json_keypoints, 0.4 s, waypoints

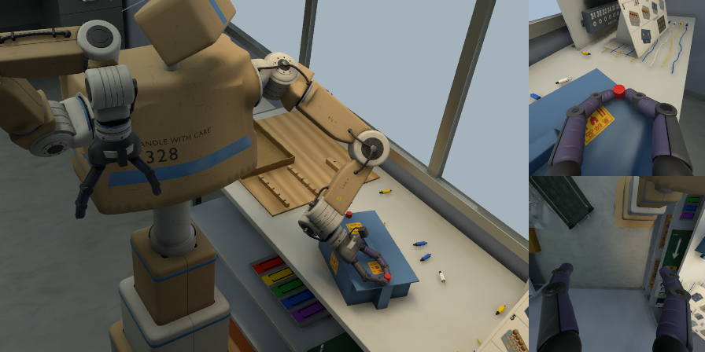R 266 -222 510, 0 0 -100, 0 100 0, 126, tips 0 -74 146, 0 74 147. L 391 424 105, 77 48 -43, 53 -85 0, 12, tips 0 18 146, 0 -10 145. Base. Camera 1111 -497 1222, -66 46 -59, 53 84 7
{"right": {"points": [266.4, -221.6, 630.4, 265.9, -294.6, 510.4, 266.1, -148.5, 510.4], "thumb": [0.0, -74.4, 146.1], "index": [0.0, 73.6, 146.7]}, "left": {"points": [299.6, 366.6, 157.1, 400.0, 410.2, 105.3, 382.9, 437.7, 105.4], "thumb": [0.0, 18.5, 145.5], "index": [0.0, -10.5, 145.5]}, "base": [0.0, 0.0, 0.000]}

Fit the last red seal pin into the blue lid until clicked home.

{"right": {"points": [266.2, -221.5, 630.4, 265.8, -294.6, 510.5, 266.1, -148.5, 510.4]}, "left": {"points": [299.4, 366.5, 157.2, 404.9, 401.8, 105.3, 377.6, 445.9, 105.6], "thumb": [0.0, 26.5, 145.6], "index": [0.0, -22.9, 146.1]}, "base": [0.2, 0.0, 0.000]}
